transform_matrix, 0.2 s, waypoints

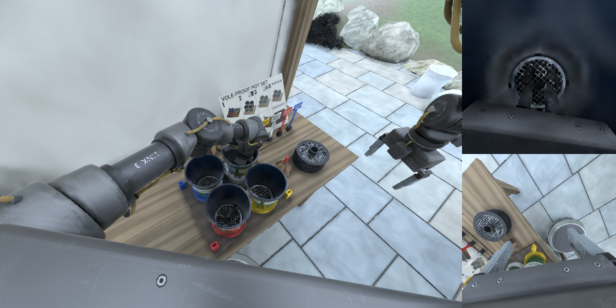R 461 -410 316, 0 0 -100, -94 -34 0, 110. L 575 35 44, 5 15 -99, 95 -32 0, 22. Base. Camera 124 10 751, 60 9 -80, 14 -99 0
right matrix: 0.344 -0.939 0.003 0.461 -0.939 -0.344 0.004 -0.410 -0.003 -0.004 -1.000 0.316; gripper: 0.110
left matrix: 0.312 0.949 0.051 0.575 0.936 -0.316 0.154 0.035 0.162 0.000 -0.987 0.044; gripper: 0.022
base: 0.000 0.000 0.000

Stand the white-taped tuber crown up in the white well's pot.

left matrix: 0.312 0.949 0.051 0.575 0.936 -0.316 0.154 0.035 0.162 -0.001 -0.987 0.056
